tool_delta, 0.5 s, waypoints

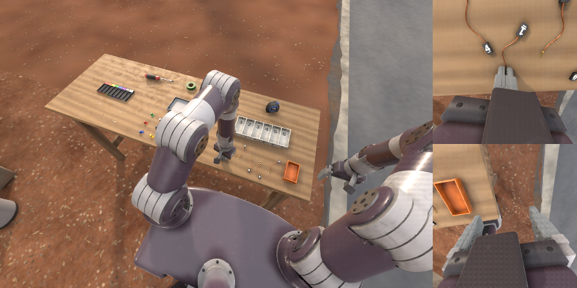R 484 719 242, 0 100 0, 93 0 -36, 94. L 38 823 399, 0 100 0, 81 0 -59, 3. Camera 836, 0 86 50, 100 0 0

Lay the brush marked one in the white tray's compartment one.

R501500500500500500500 L513501467500500496497
